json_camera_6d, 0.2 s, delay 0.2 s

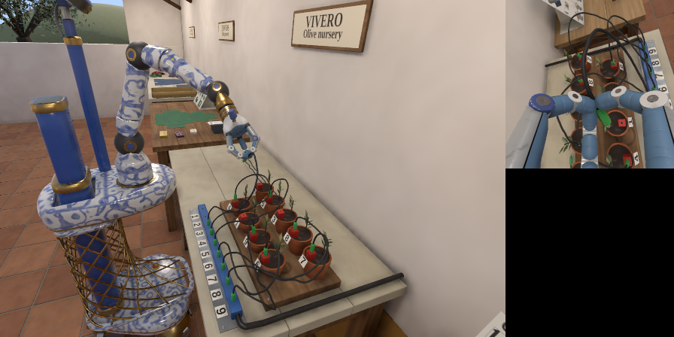R -6 -36 818, 44 87 -23, -77 49 41, 1, tips 0 0 131, 12 9 132, -9 5 131. Base. Camera 680, 3 -89 -45
{"arm": {"position": [-0.006, -0.036, 0.818], "rotation": [-0.471, 0.004, -0.882, -0.766, 0.495, 0.411], "gripper": 0.001, "thumb": [0.000, 0.000, 0.131], "index": [0.012, 0.009, 0.132], "middle": [-0.009, 0.005, 0.131]}, "base": [0.000, 0.000, 0.000]}

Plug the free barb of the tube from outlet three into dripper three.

{"arm": {"position": [0.082, 0.034, 0.845], "rotation": [-0.450, -0.038, -0.892, -0.708, 0.623, 0.331], "gripper": 0.000, "thumb": [0.000, 0.010, 0.124], "index": [-0.003, -0.001, 0.121], "middle": [0.003, -0.002, 0.121]}, "base": [0.000, 0.000, 0.000]}
